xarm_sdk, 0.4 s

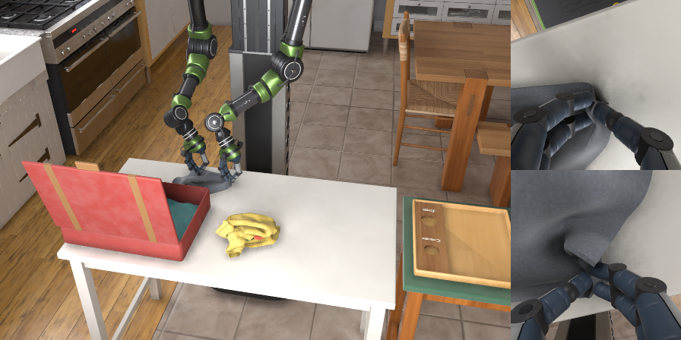R 308 -167 19, 0 0 -100, -18 -98 0, 0, tips 0 -13 145, 12 3 146, -12 4 146. L 339 -18 19, 0 -1 -100, 37 93 -1, 0, tips 0 5 145, 12 -11 146, -12 -10 147. Base. Camera 2012 488 1232, -81 -20 -56, -23 97 -1
right.set_servo_cartesian([308.2, -167.3, 19.0, -179.8, 0.2, -10.2])
right.set_gripper_position(0)
right.move_thumb(0.0, -12.8, 145.2)
right.move_index(11.5, 3.1, 146.1)
right.move_middle(-11.5, 3.7, 146.2)
left.set_servo_cartesian([338.9, -18.0, 18.9, -179.6, 0.3, 158.4])
left.set_gripper_position(0)
left.move_thumb(0.0, 5.4, 145.1)
left.move_index(11.5, -10.8, 145.9)
left.move_middle(-11.5, -9.7, 146.6)
base.move(0.0, 0.0, 0.0)

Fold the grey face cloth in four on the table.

right.set_servo_cartesian([309.9, -166.4, 33.7, -179.8, -1.0, -10.3])
right.move_thumb(0.0, 17.7, 127.0)
right.move_index(11.5, -20.1, 133.0)
right.move_middle(-11.5, -18.9, 133.0)
left.set_servo_cartesian([337.8, -13.6, 33.8, -180.6, 0.8, 158.9])
left.move_thumb(0.0, -24.3, 125.5)
left.move_index(11.5, 12.2, 134.6)
left.move_middle(-11.5, 15.7, 133.8)
base.move(-0.1, 0.1, 0.0)
